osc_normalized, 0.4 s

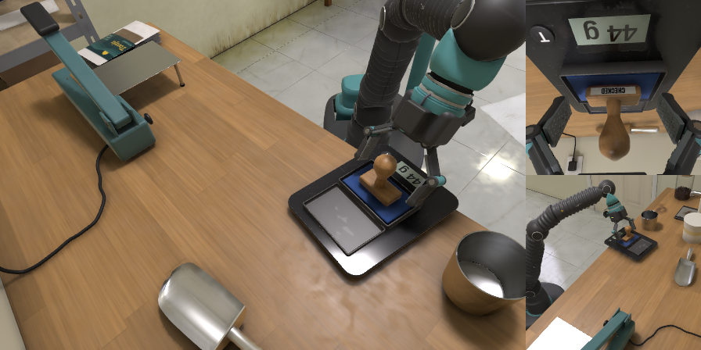R 626 -106 954, 28 -41 -87, 82 57 0, 96. Camera 955 -225 1376, -63 -12 -77, -6 99 -11

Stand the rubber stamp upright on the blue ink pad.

[-0.033, 0.044, 0.096, 0.000, 0.000, 0.000, -1.00]
